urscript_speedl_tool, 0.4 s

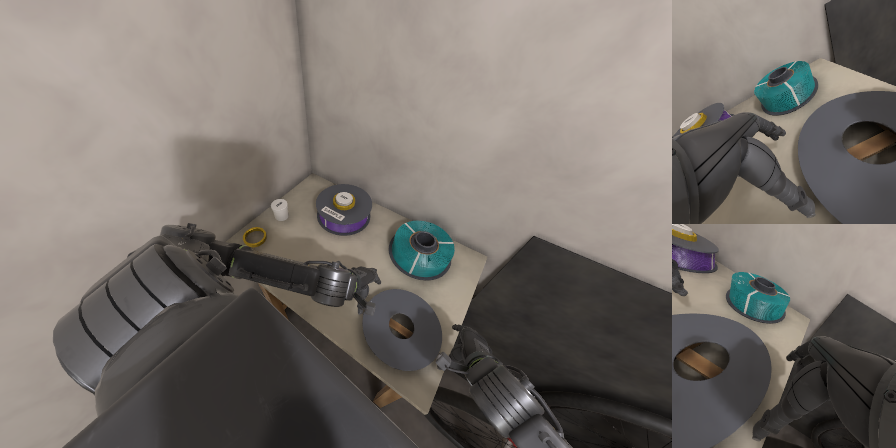R 259 605 147, -19 97 15, 57 -1 82, 61, tips 13 -10 103, 13 89 104, 5 37 63, -8 34 56, -18 33 50. L 86 606 272, 21 97 -12, -52 0 -86, 81, tips 13 11 103, 20 -86 105, 5 -89 105, -8 -34 56, -18 -33 50. Base. Camera 669, 0 76 65, 100 0 0

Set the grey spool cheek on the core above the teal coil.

speedl(in_tool([-0.004, -0.007, 0.003, 0.00, -0.01, 0.00]), a=5) # right
rq_move(63) # right
set_thumb([0.000, 0.000, 0.000]) # right
set_index([0.000, 0.000, 0.000]) # right
set_middle([0.000, 0.000, 0.000]) # right
set_ring([0.000, 0.000, 0.000]) # right
set_little([0.000, 0.000, 0.000]) # right
speedl(in_tool([0.000, 0.006, 0.004, 0.00, 0.00, -0.01]), a=5) # left
rq_move(0) # left
set_thumb([0.000, 0.000, 0.000]) # left
set_index([0.000, 0.000, 0.000]) # left
set_middle([0.000, 0.000, 0.000]) # left
set_ring([0.000, 0.000, 0.000]) # left
set_little([0.000, 0.000, 0.000]) # left
set_base([0.000, 0.000, 0.000])
